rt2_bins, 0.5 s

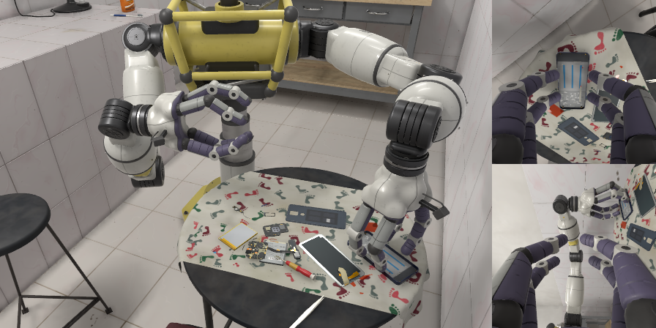R 706 55 290, 18 98 3, 0 3 -100, 26, tips 29 -26 235, 29 26 235, -29 49 235, -29 -49 235. L 885 402 41, 0 0 -100, 56 -83 0, 65, tips 29 45 234, 29 -45 234, -29 -45 234, -29 46 235. Camera 1579 92 733, -84 -3 -54, -2 100 -2

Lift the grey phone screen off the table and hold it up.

0 128 128 128 128 128 128 222 128 128 128 128 128 128 128 128 128 128 128 128 137 63 152 128 128 128 175 128 128 128 128 128 128 128 128 128 128 127 128
